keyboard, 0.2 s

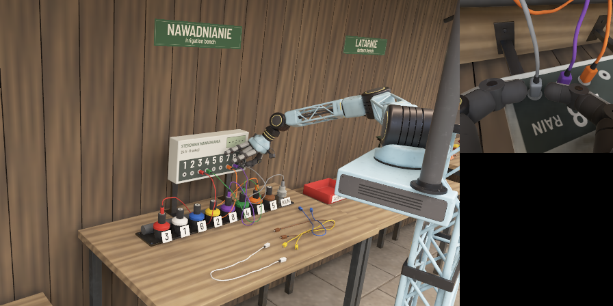R 121 643 2042, -55 83 7, -64 -37 -67, 19, tips 0 -23 158, 30 126 156, 0 19 160, -30 126 156. Camera 868, 2 28 96, 100 -8 0

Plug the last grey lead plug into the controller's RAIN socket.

> d14 r18 s3 z8 thumb 0 3 0 ring 0 -1 1
